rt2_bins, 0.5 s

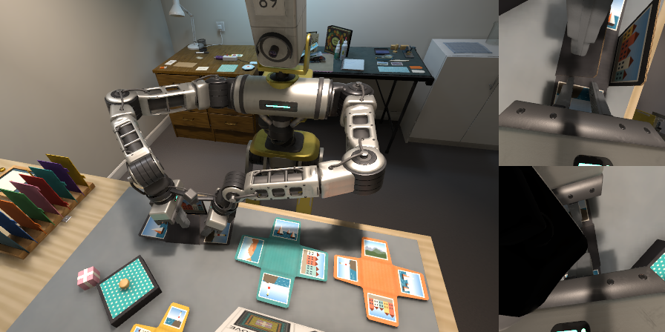R 452 -203 66, -3 17 -99, 99 17 0, 0. L 426 -153 25, 8 -50 -86, -99 -16 0, 30. Base. Camera 771 114 634, -70 -24 -68, -26 96 -7

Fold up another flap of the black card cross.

0 175 131 147 128 128 128 255 128 129 149 130 126 127 195 128 128 128
